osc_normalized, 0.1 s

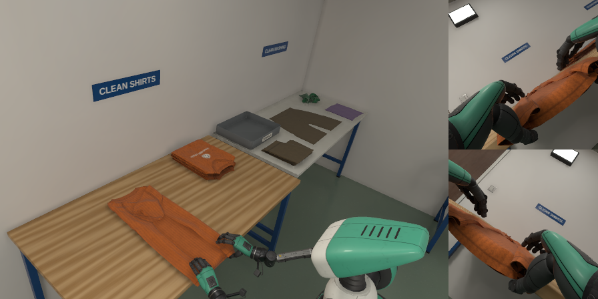R 611 -97 805, 77 25 -59, 56 18 81, 73, tips 15 3 125, 21 91 126, 4 91 125, -12 91 122, -27 92 108. L 603 69 807, 77 -24 -60, -56 19 -80, 73, tips 15 -3 125, 21 -91 126, 4 -91 126, -13 -91 122, -27 -95 107. Base. Camera 52 794 1964, 50 -70 -51, -77 -63 11

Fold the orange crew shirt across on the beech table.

[-0.013, 0.000, 0.009, 0.000, 0.000, 0.000, -0.14, 0.000, 0.026, 0.000, 0.000, -0.024, 0.000, 0.000, -0.027, 0.000, 0.000, -0.028, 0.000, 0.002, -0.032, -0.001, -0.011, 0.001, 0.007, 0.000, 0.000, 0.000, -0.17, 0.000, -0.023, 0.000, 0.000, 0.024, 0.000, 0.000, 0.027, 0.000, 0.000, 0.025, 0.000, 0.000, 0.032, 0.002, 0.000, 0.000, 0.000]
